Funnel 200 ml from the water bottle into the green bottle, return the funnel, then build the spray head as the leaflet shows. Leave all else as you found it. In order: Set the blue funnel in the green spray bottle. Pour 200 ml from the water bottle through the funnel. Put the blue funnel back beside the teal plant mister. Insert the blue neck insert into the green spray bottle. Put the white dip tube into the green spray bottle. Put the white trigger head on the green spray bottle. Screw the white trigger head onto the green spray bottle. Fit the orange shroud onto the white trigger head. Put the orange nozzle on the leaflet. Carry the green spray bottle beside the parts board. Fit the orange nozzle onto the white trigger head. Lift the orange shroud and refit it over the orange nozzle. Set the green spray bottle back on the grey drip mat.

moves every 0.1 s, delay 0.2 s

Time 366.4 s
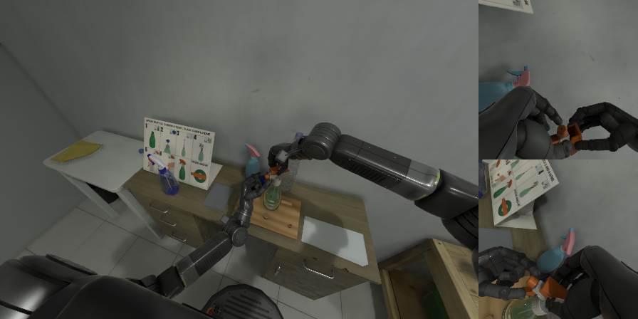C544 R535607349496600504454495588017t515530625i520563625m503561624r487559621l472560609e610565276 L524615345580449530538505408013t515473624i515433626m507457574r490460566l479461560e439634259 E517543

hold
hold
hold
hold
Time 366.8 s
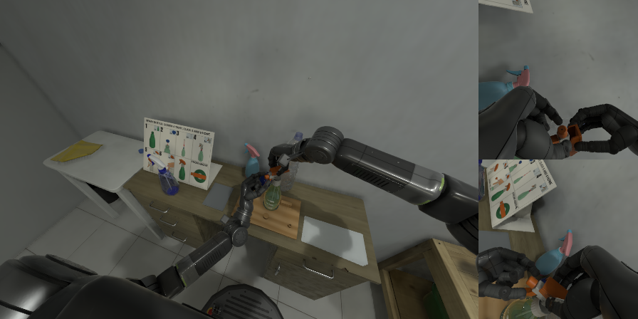C544 R534607349495600504454494588017t515530625i520563625m503561624r487559621l472560609e610565276 L524615345580449530538505408013t515473624i515433626m507457574r490460566l479461560e439634259 E517543

R500500499501500500500
R500499499503499501500
R500499498505498503500
R501499498505497504500
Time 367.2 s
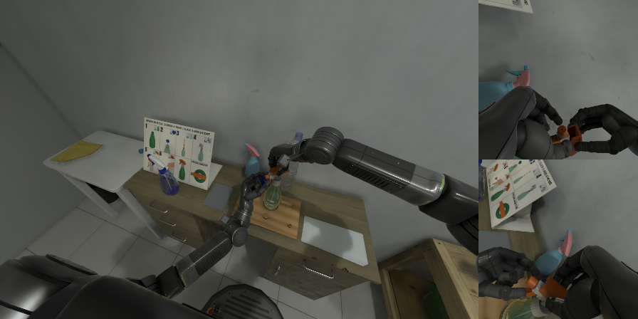C544 R534607349495600506453492588017t515530625i520563625m503561624r487559621l472560609e610565276 L524615345580449530538505408013t515473624i515433626m507457574r490460566l479461560e439634259 E517543

R501499499504497504500
R501499500502498503500
R500499500500499503500
hold
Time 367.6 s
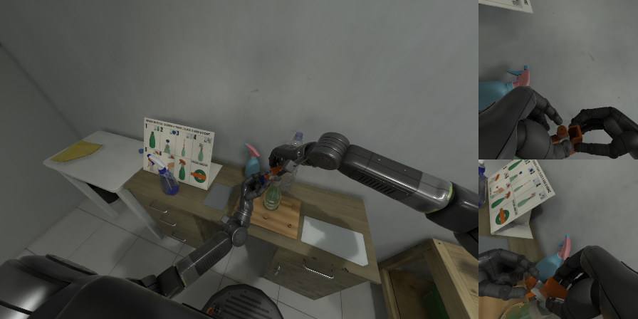C544 R535607348490599511451485586017t515530625i520563625m503561624r487559621l472560609e612568273 L524615345580449530538505408013t515473624i515433626m507457574r490460566l479461560e439634259 E517543

hold
hold
hold
hold
